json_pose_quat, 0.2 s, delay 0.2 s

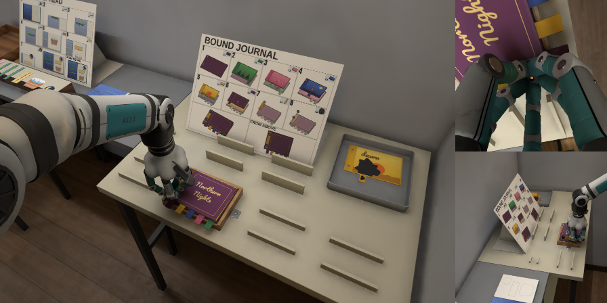R 531 375 51, 1 0 -100, -62 79 -1, 12, tips 0 -14 145, 12 -10 145, 12 8 145, -5 12 145, -13 1 145. Base. Camera 346 -121 703, 41 56 -72, 78 -62 -3
{"arm": {"position": [0.531, 0.375, 0.051], "rotation": [0.003, -0.328, 0.945, -0.002], "gripper": 0.012, "thumb": [0.000, -0.014, 0.145], "index": [0.012, -0.010, 0.145], "middle": [0.012, 0.008, 0.145], "ring": [-0.005, 0.012, 0.145], "little": [-0.013, 0.001, 0.145]}, "base": [0.000, 0.000, 0.000]}

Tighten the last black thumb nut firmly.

{"arm": {"position": [0.530, 0.375, 0.051], "rotation": [0.000, 0.089, 0.996, -0.002], "gripper": 0.000, "thumb": [0.000, -0.007, 0.141], "index": [0.004, 0.006, 0.138], "middle": [-0.001, 0.007, 0.140], "ring": [-0.007, -0.002, 0.139], "little": [0.001, -0.009, 0.138]}}
